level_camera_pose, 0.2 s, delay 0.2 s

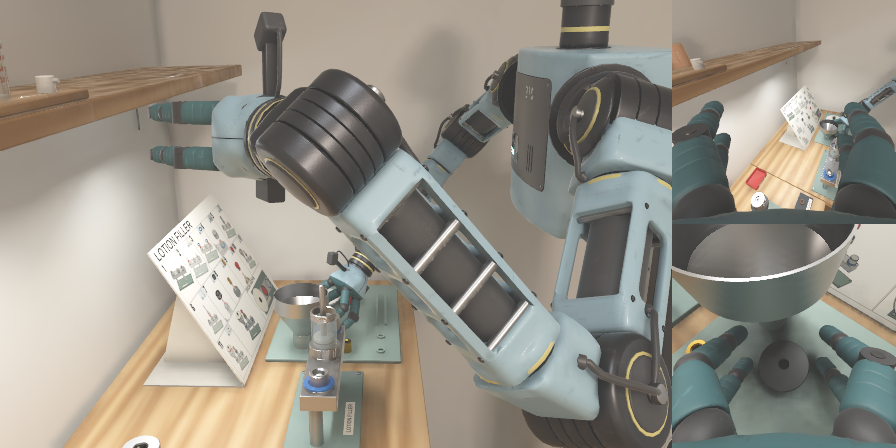R -47 581 1163, -61 66 -45, -60 0 80, 68, tips 19 -42 131, 19 42 131, -19 42 131, -19 -42 131. L -99 87 564, -42 10 90, 91 9 41, 112, tips 19 66 131, 19 -66 131, -19 -66 131, -19 66 131. Base. Camera 619, -1 30 95, 100 3 0
R488645541439566455440500580068t500500500i500500500m500500500r500500500 L475522391458510590591509541112t500500500i500500500m500500500r500500500 B500500500

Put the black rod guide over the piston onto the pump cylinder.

R488645541439566455441500580052t500508500i500492500m500493501r500507500
